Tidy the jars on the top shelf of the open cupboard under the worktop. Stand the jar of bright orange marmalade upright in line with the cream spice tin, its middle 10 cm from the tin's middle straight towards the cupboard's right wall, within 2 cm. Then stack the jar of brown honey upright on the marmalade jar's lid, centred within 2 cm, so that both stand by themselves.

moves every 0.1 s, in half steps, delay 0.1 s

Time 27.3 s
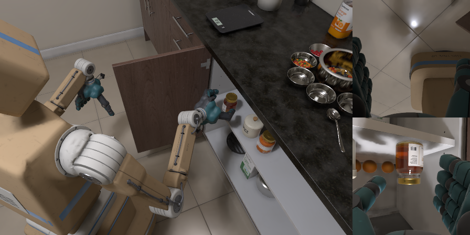C554 R546734438560545566426500568091t500440681i543557684m514557684r486557684l457557684e484720316 L379766463495599489592501461156t500597680i543407683m514407683r486407683l457407683e341719400

hold
hold
R509504505
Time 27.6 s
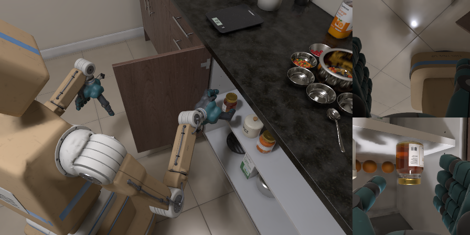C554 R546734438560545566426500567091t500440681i543557684m514557684r486557684l457557684e485720316 L379766463495599489592501461156t500597680i543407683m514407683r486407683l457407683e341719400

R519512512498498499500
R527520521
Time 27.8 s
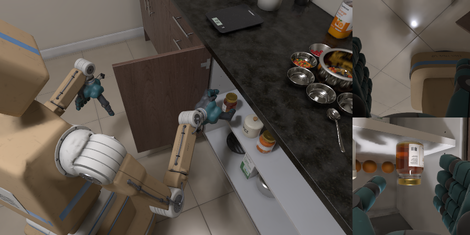C554 R548735439560545566426500567091t500440681i543557684m514557684r486557684l457557684e486719317 L379766463495599489592501461156t500597680i543407683m514407683r486407683l457407683e341719400

R532522529
R530520531
